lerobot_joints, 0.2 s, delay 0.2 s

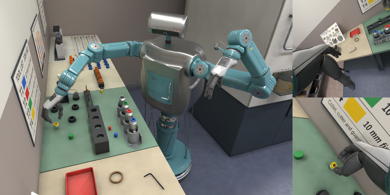R joints 107 22 -111 53 76 -54 55, 735 -226 917, 0 0 -100, 97 -23 0, 31, tips 15 24 124, 24 70 126, 6 70 125. L joints 33 89 37 121 101 -109 32, 339 411 1181, 0 0 -100, -100 0 0, 96, tips 15 12 123, 21 -106 124, 4 -106 125. Torso joints 238. Base. Camera 1115 686 1604, -66 -54 -52, -65 76 4
{"right_j1.pos": 107.1, "right_j2.pos": 21.5, "right_j3.pos": -110.6, "right_j4.pos": 53.1, "right_j5.pos": 75.9, "right_j6.pos": -54.1, "right_j7.pos": 55.0, "right_grip.pos": 32, "right_thumb_x.pos": 15.3, "right_thumb_y.pos": 24.3, "right_thumb_z.pos": 124.2, "right_index_x.pos": 23.9, "right_index_y.pos": 69.9, "right_index_z.pos": 125.6, "right_middle_x.pos": 6.3, "right_middle_y.pos": 69.9, "right_middle_z.pos": 125.3, "left_j1.pos": 33.0, "left_j2.pos": 89.5, "left_j3.pos": 36.6, "left_j4.pos": 120.7, "left_j5.pos": 101.1, "left_j6.pos": -108.9, "left_j7.pos": 32.2, "left_grip.pos": 100, "left_thumb_x.pos": 15.1, "left_thumb_y.pos": 12.0, "left_thumb_z.pos": 123.1, "left_index_x.pos": 21.2, "left_index_y.pos": -105.7, "left_index_z.pos": 124.2, "left_middle_x.pos": 4.1, "left_middle_y.pos": -106.2, "left_middle_z.pos": 125.3, "t1.pos": 237.9, "forward.pos": 0.0, "left.pos": 0.0, "turn_left.pos": 0.0}

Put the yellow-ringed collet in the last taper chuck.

{"right_j1.pos": 106.5, "right_j2.pos": 21.4, "right_j3.pos": -110.8, "right_j4.pos": 53.1, "right_j5.pos": 75.4, "right_j6.pos": -53.5, "right_j7.pos": 55.6, "right_grip.pos": 32, "right_thumb_x.pos": 15.3, "right_thumb_y.pos": 24.3, "right_thumb_z.pos": 124.2, "right_index_x.pos": 23.9, "right_index_y.pos": 70.1, "right_index_z.pos": 125.5, "right_middle_x.pos": 6.5, "right_middle_y.pos": 69.4, "right_middle_z.pos": 125.5, "left_j1.pos": 32.9, "left_j2.pos": 89.5, "left_j3.pos": 36.6, "left_j4.pos": 120.7, "left_j5.pos": 101.1, "left_j6.pos": -108.9, "left_j7.pos": 32.2, "left_grip.pos": 100, "left_thumb_x.pos": 15.1, "left_thumb_y.pos": 12.0, "left_thumb_z.pos": 123.1, "left_index_x.pos": 21.2, "left_index_y.pos": -105.7, "left_index_z.pos": 124.2, "left_middle_x.pos": 4.1, "left_middle_y.pos": -106.2, "left_middle_z.pos": 125.3, "t1.pos": 237.9, "forward.pos": 0.1, "left.pos": 0.2, "turn_left.pos": 0.0}
